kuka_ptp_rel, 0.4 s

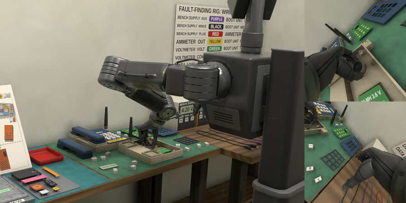R joints 93 84 -106 133 52 -54 52, 433 -285 118, 0 0 -100, 98 17 0, 81, tips 13 -10 103, 18 89 104, 3 90 105, -11 90 102, -24 88 86. L joints 90 14 -119 106 42 -69 110, 486 -10 22, 0 -1 -100, -100 1 0, 34, tips 13 -15 104, 20 -62 105, 5 -62 105, -8 -36 47, -18 -35 43. Torso joints 696. Base. Camera -624 1063 526, 70 -68 -21, -69 -72 5

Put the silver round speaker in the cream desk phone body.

L: GRIP(37.6)
L: SET_thumb({thumb_x -0.8, thumb_y 11.4, thumb_z 1.7})
L: SET_index({index_x 1.1, index_y -6.9, index_z 0.3})
L: SET_middle({middle_x 0.0, middle_y -6.0, middle_z 1.8})
